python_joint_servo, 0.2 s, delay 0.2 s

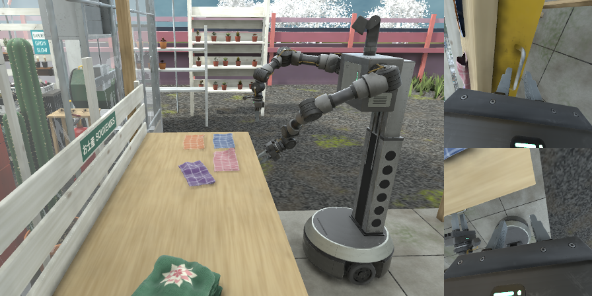R joints 100 26 -126 79 -61 15 -31, 601 -285 916, 0 0 -100, -9 -100 0, 49. L joints 66 -9 -132 62 -27 -58 -113, 621 -7 734, 82 0 -57, -57 0 -82, 26. Torso joints 772. Base. Camera 923 1748 1486, -4 -93 -36, -100 4 0
right.servo_j([1.747, 0.454, -2.193, 1.380, -1.060, 0.259, -0.537])
right.gripper.move(0.049)
left.servo_j([1.155, -0.153, -2.308, 1.088, -0.475, -1.016, -1.976])
left.gripper.move(0.026)
torso.move(0.772)
base.move(0.000, 0.000, 0.000)

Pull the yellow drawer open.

left.servo_j([1.131, -0.153, -2.302, 1.025, -0.414, -0.983, -2.048])
